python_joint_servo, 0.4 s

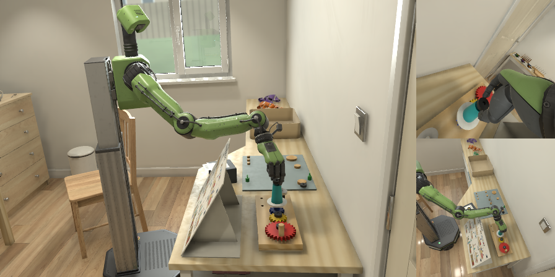R joints 39 44 54 -80 61, 525 -649 171, 2 -4 -100, 8 -100 4, 19, tips 12 23 125, 19 68 126, 6 45 69, -11 41 61. Torso joints 744. Base. Camera 119 -1747 737, 14 94 -32, 98 -17 -6
arm.servo_j([0.678, 0.770, 0.943, -1.389, 1.063])
arm.gripper.move(0.019)
arm.move_thumb(0.012, 0.023, 0.125)
arm.move_index(0.019, 0.068, 0.126)
arm.move_middle(0.006, 0.045, 0.069)
arm.move_ring(-0.011, 0.041, 0.061)
torso.move(0.744)
base.move(0.000, 0.000, 0.000)

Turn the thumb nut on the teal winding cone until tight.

arm.servo_j([0.679, 0.771, 0.940, -1.387, 1.063])
arm.gripper.move(0.000)
arm.move_thumb(0.003, 0.037, 0.124)
arm.move_index(0.028, 0.054, 0.124)
arm.move_middle(0.006, 0.045, 0.068)
